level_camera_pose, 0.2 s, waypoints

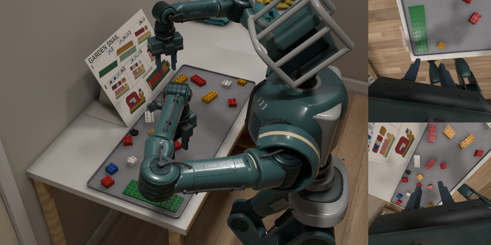R -66 927 1366, 1 100 0, 93 0 38, 42. L -23 986 1018, -1 100 -2, 68 2 73, 46. Base. Camera 1188, 0 65 76, 100 1 0
R484732592501600500593500538042 L494746505499600498568502573046 B500500500

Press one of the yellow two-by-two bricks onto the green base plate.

R486736605501600500598499518042 L496759513499600499569502572046
